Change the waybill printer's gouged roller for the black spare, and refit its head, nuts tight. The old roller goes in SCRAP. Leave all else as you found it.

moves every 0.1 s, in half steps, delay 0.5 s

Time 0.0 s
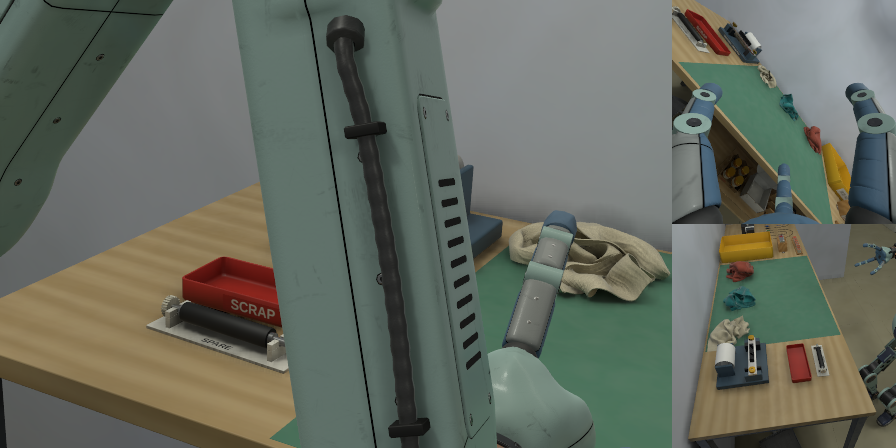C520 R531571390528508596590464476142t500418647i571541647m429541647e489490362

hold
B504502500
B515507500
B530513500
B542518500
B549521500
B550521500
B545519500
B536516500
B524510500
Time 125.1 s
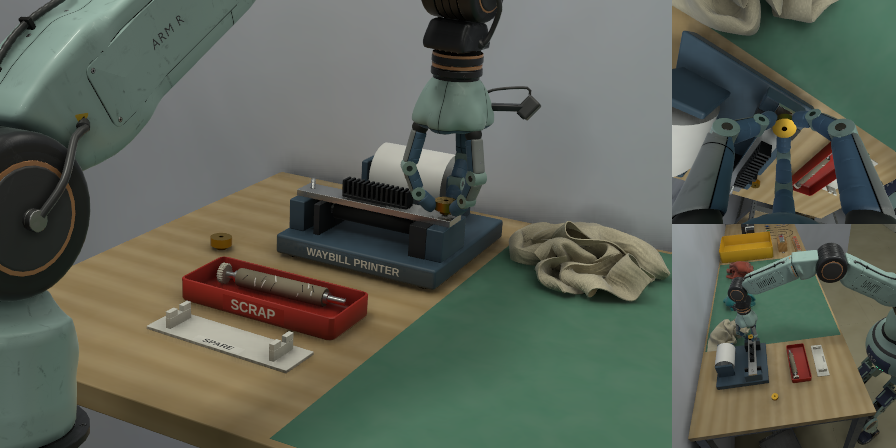C520 R538604567500600500455500411022t500482646i516510646m483509647e486519501

R500502498499392502500t500494500i505502500m495503500
R500500500500388502500i503501500m497502500
R500498500500390502500
R500500500500390502500m500501500
R500500500501390504500
R500500500501390504500
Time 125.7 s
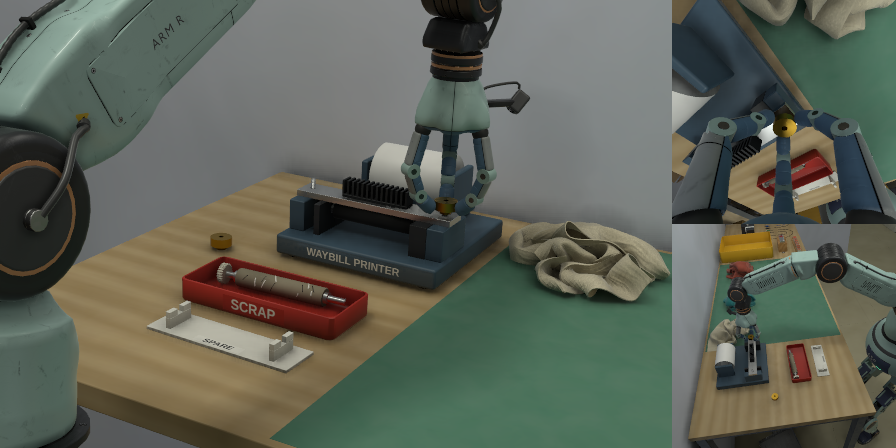C520 R538604567500600499509500400031t500477647i520513646m479511647e486519501

R500500500500390502500
R500500500500388502500
R500500500500390502500
R500500500500388502500
R500500500500388502500
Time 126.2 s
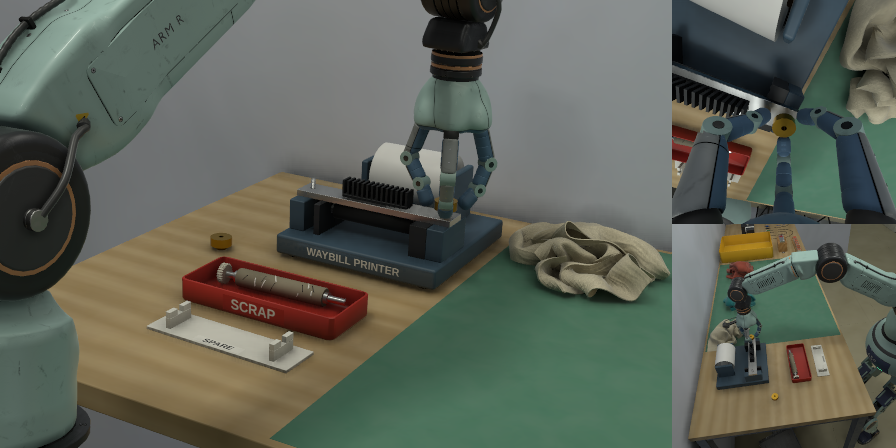C520 R538604567500600500590500457035t500474647i521513646m478513647e486519501

R500500500500390502500
R500500500500392502500
R500500500499390502500
R500500500499390502500
R500502500500390502500
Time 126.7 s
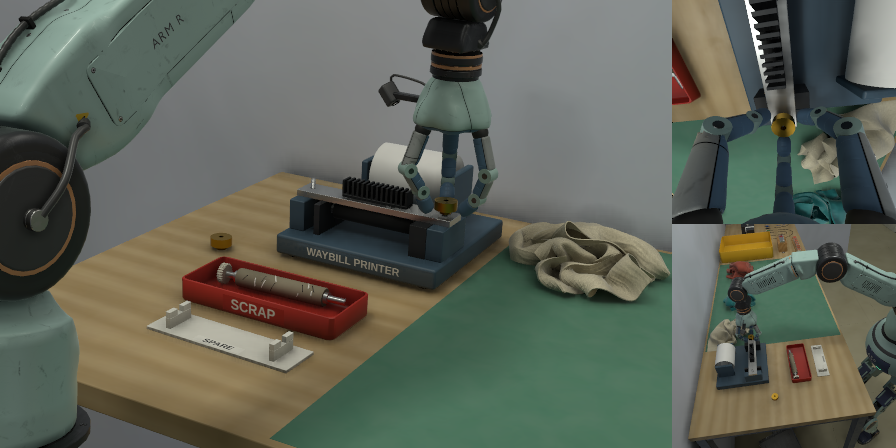C520 R538604567500600500587500549035t500474647i521513646m478513647e486518501

R500500500500390502500
R500500500500390502500
R500500500500390502500
R500500500500390502500
R500500500500390502500
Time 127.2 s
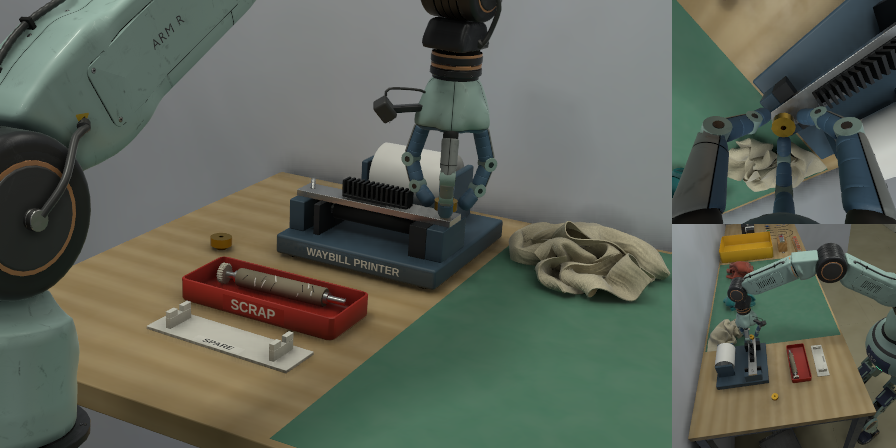C520 R538604567500600500502500600035t500474647i521513646m478513647e486519501

R500500500500388502500
R500500500500390502500
R500500500500392502500
R500500500500390502500
R500500500500398502500
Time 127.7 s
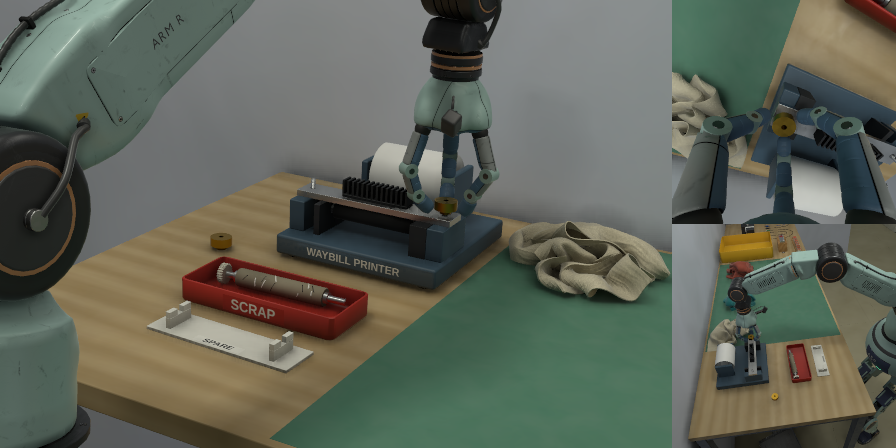C520 R538604567500600500415500552035t500474647i521513646m478513647e486518501

R500500500500436500500
R500500500500476500500
hold
hold
R501500498500502500500t500505500i497497501m505497500
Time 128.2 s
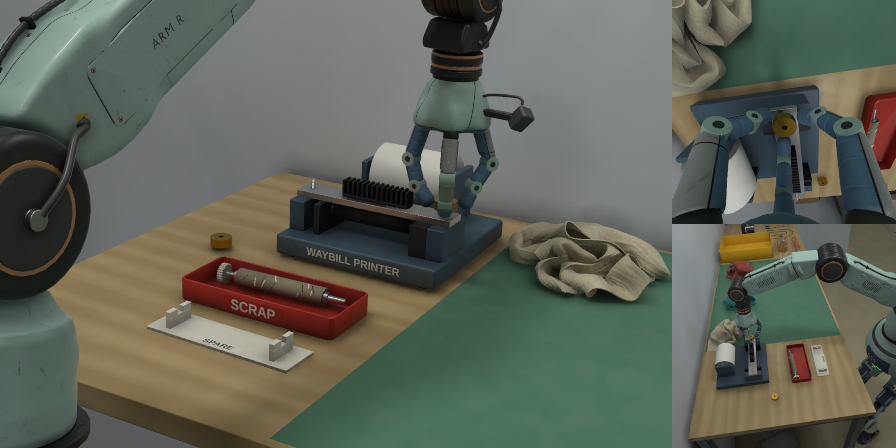C520 R538604567500600500412500453035t500474647i521513646m478513647e486519501

R501500498500504500500
Rt500505500i496497500m505497500
R500500500500504500500t500505500i494497500m505497500
R500500500500504500500t500505500m501499500
R500500500500512500500t500500499i495497500m501500499
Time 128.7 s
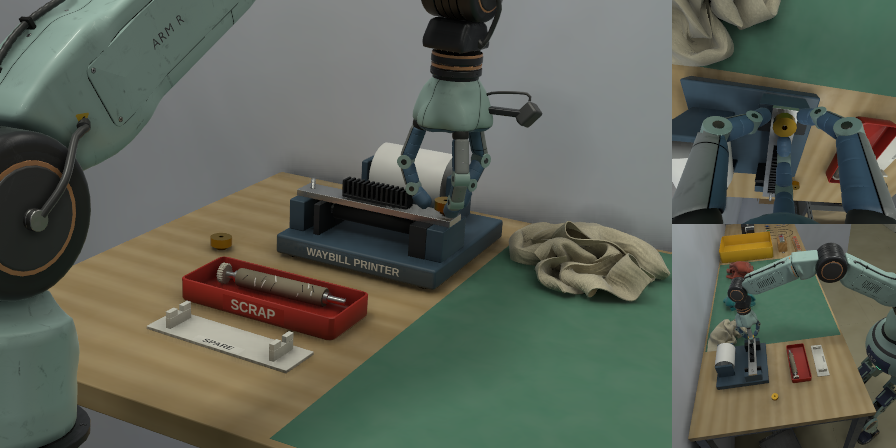C520 R538604567500600500422500437034t500475647i521513647m478512647e486518501

R500502500500550498500t500505498i494497497m507496497
R500502500500588498500t500508496i490495494m512493494
R498500500500606498500t500510496i489495493m513491493
R500500500500610498500t500510496i487496493m513490493
R500500500500610498500i485496493m514489493
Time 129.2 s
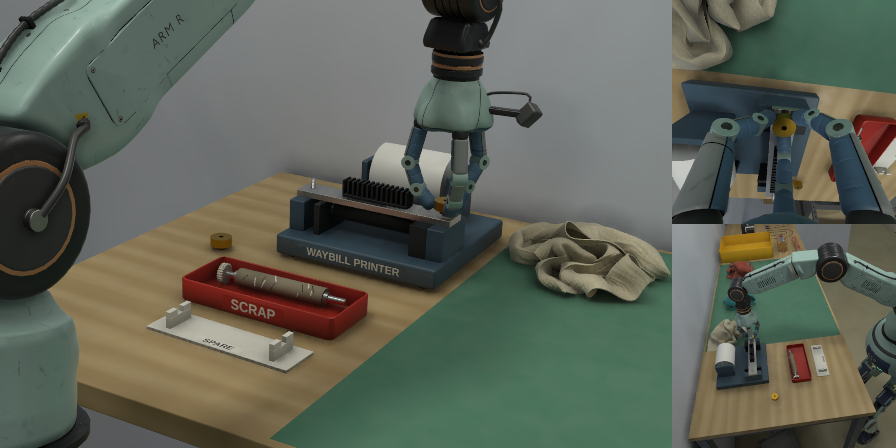C520 R538604567500600500418500442024t500480647i517509648m482511648e486518501

R500500500500608498500t500511495m514489492
R500500502500610498500m514488492
R500500502500612498500i484496492
R500500502500610498500m513488492
R500500502500610498500
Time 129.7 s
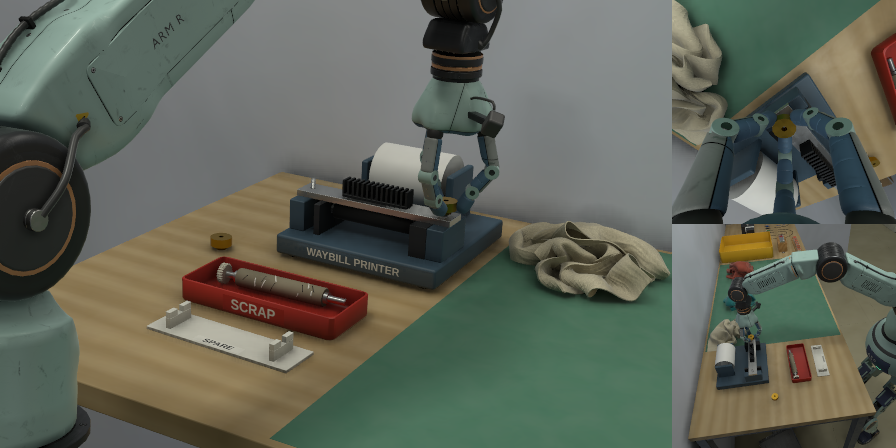C520 R538604566500600500405500533021t500482646i517507646m484511647e486518501

R502500501500610498500
R502500500500610498500i484497493
R502500500500610498500
R502500500500610498500
R502500500500610498500
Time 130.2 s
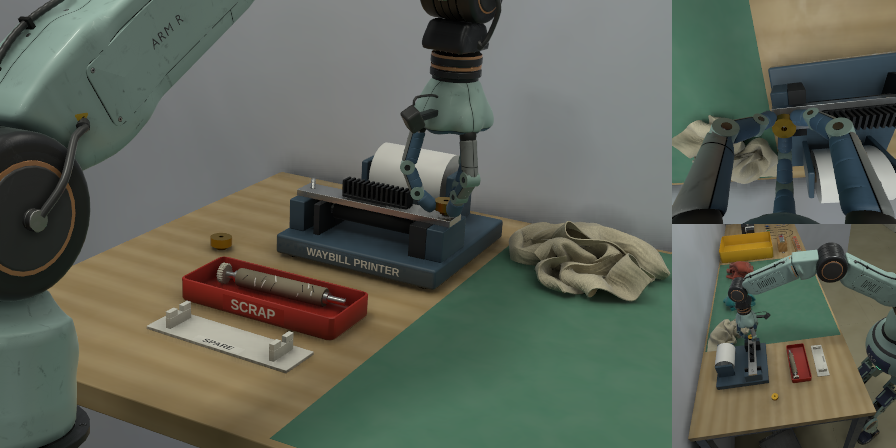C520 R537604566500600500470500595021t500482646i516507646m484510647e486518501

R502500500500610498500
R502500500500610498500i484498493m513488492
R502500500499608496500
R501500498499610496500
R501500498500612498500
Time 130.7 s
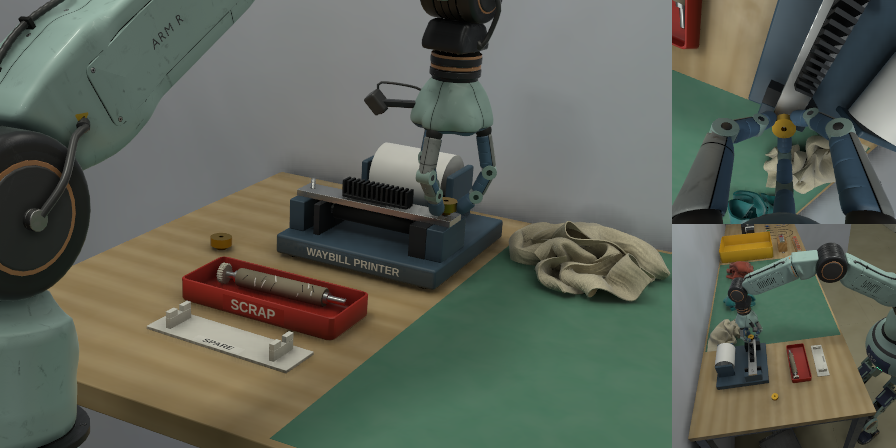C520 R537604567500600500567500574021t500482646i516507646m484510647e486518501

R501500498500612498500
R501500498500608498500
R501500498500608498500
R501500496500610498500
R499500496500610498500
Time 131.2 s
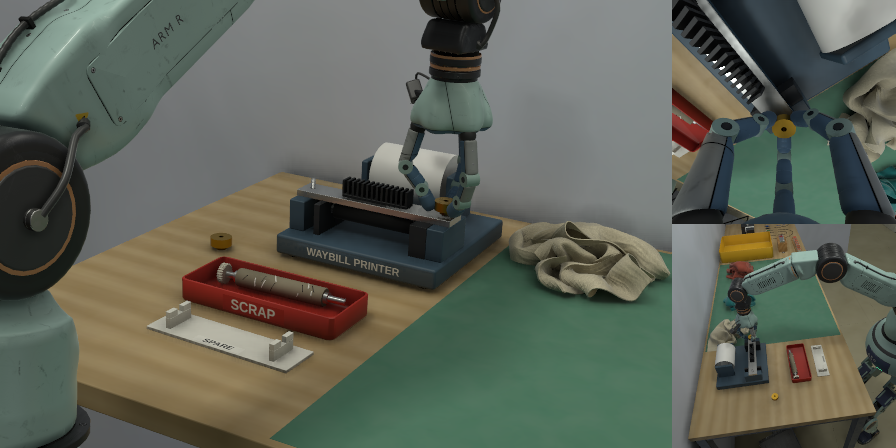C520 R537604567500600500595500469021t500482646i516508646m483510647e486519501

R500500498500610498500
R500500498498610499500
R500500498498604499500i484498493m513487492
R498500499500564498500
hold
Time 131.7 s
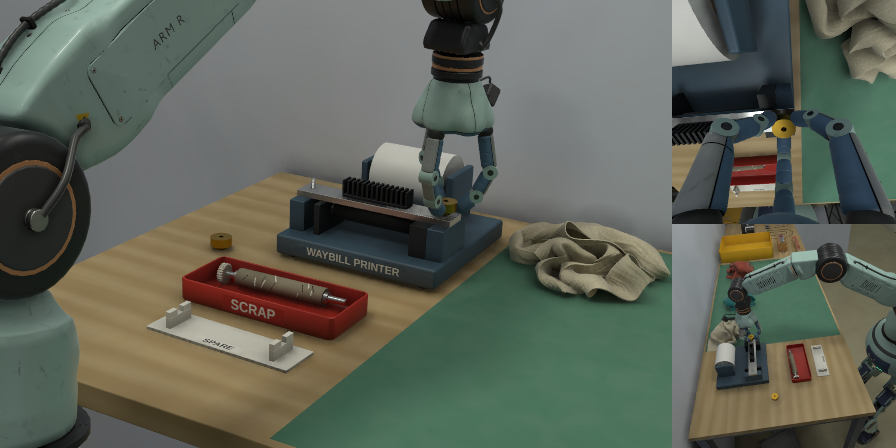C520 R538604567500600500532500405021t500482646i516508646m483510647e486519501

hold
hold
Rt500506498i492499497m507494497
R498500500500490500500t500499500i500499500m501500500
R498500500499450502500t500498500i502501500m498501500
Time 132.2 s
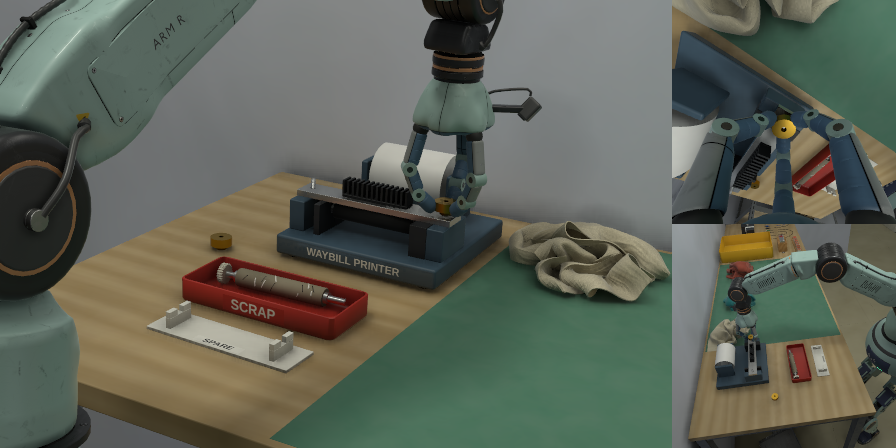C520 R538604567500600500454500411021t500482646i515509646m482509647e486518501

R498500500499410502500t500496500i503502500m497502500
R498500500500392502500t500495499i505503499m496503499
R500500500500392502500i506503500
R500500500500390502500t500497500m498502500
R500500500500390502500i502501500m500501500
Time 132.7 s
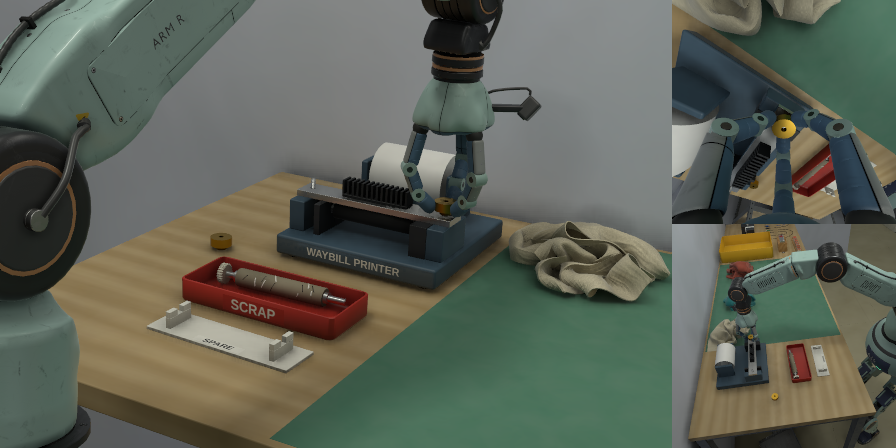C520 R538604567500600500468500405025t500480647i517510647m481509647e486519501

R500500500500390502500
R500500500501390504500
R500500500501390504500
R502500500500392502500
R500500500500388502500
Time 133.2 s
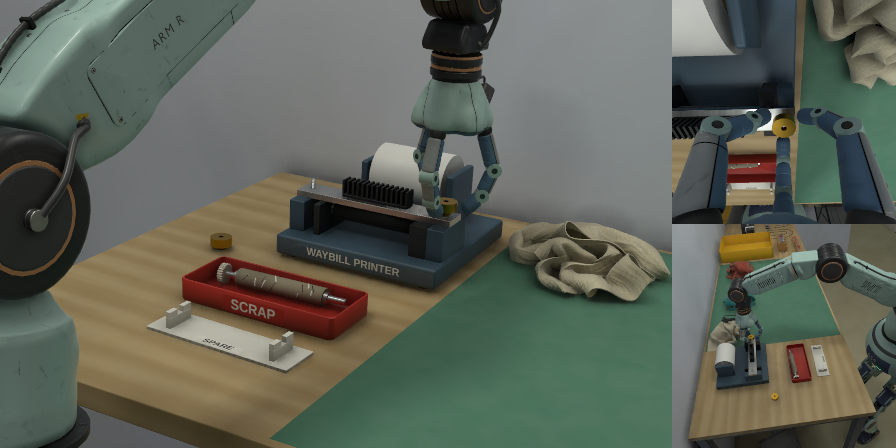C520 R538604567500600500565500424036t500474646i522513646m477512647e486518501

R500500500500388502500
R500500500500390502500
R500500500500390502500
R500500500500392502500
R500500500500390502500
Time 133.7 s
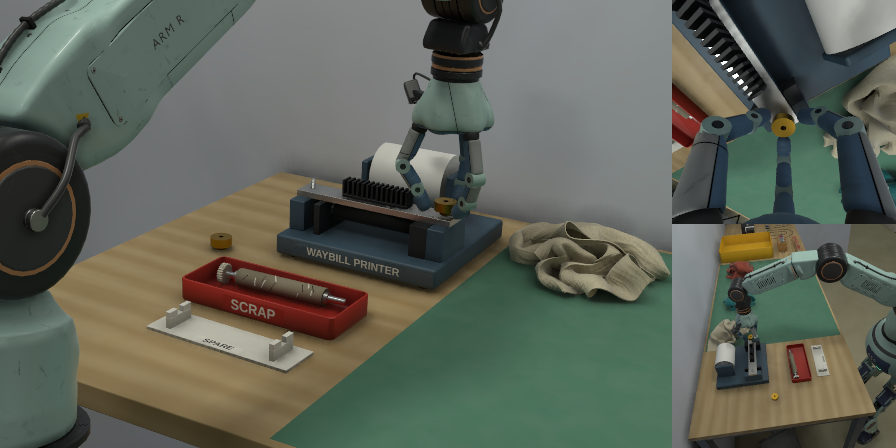C520 R538604567500600500600500508036t500474646i522513646m478513647e486519501

R500500500499390502500
R500500500499388502500
R500502500500390502500
R500500500500388502500
R500500500500388502500
